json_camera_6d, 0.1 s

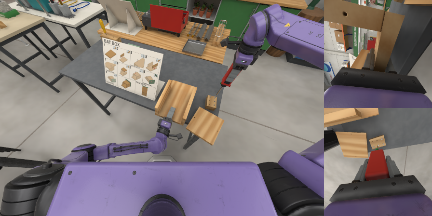R 330 -157 520, 4 52 85, 39 -79 46, 46. L 62 16 631, 39 -80 45, 1 49 87, 22. Base. Head 0 60. Camera 636, 0 -50 -87
{"right": {"position": [0.330, -0.157, 0.520], "rotation": [-0.918, -0.318, 0.235, 0.394, -0.794, 0.464], "gripper": 0.046}, "left": {"position": [0.062, 0.016, 0.631], "rotation": [0.919, 0.340, -0.200, 0.008, 0.491, 0.871], "gripper": 0.022}, "base": [0.000, 0.000, 0.000], "head": [-0.001, 1.052]}

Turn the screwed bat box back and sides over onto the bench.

{"right": {"position": [0.330, -0.157, 0.518], "rotation": [-0.919, -0.319, 0.233, 0.393, -0.794, 0.464], "gripper": 0.036}, "left": {"position": [0.055, 0.041, 0.654], "rotation": [0.922, 0.331, -0.201, 0.017, 0.484, 0.875], "gripper": 0.000}, "base": [0.000, 0.000, 0.000], "head": [-0.001, 1.051]}
